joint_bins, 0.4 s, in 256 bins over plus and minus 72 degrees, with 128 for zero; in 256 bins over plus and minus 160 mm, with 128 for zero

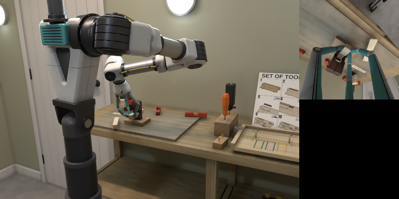R joints 78 14 -110 129 46 -88 18, 405 99 71, 35 6 -93, -22 98 -2, 13, tips 0 -26 199, 2 5 199, -5 4 198. Torso joints 496. Base. Camera -573 -801 505, 76 60 -26, 61 -79 -3

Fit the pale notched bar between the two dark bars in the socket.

128 128 128 126 128 129 127 0 128 119 131 137 134 134 118 133 134 128 128 128 128
